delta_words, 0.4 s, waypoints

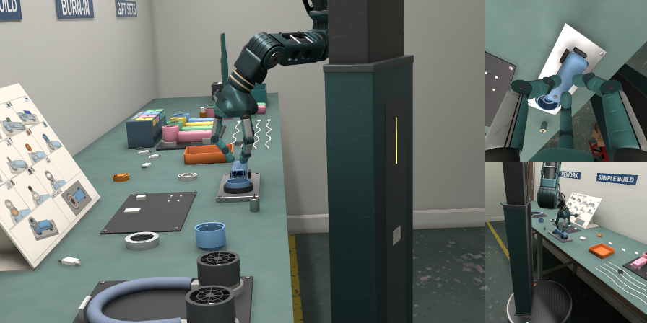R -26 309 1466, 0 100 0, 100 0 -3, 22, tips 0 -17 152, 17 10 152, -18 10 152. Base. Camera 379, -1 21 98, 100 5 0

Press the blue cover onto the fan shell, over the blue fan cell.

R down 4 close 14t500508500i494496500m506497500 B500500500
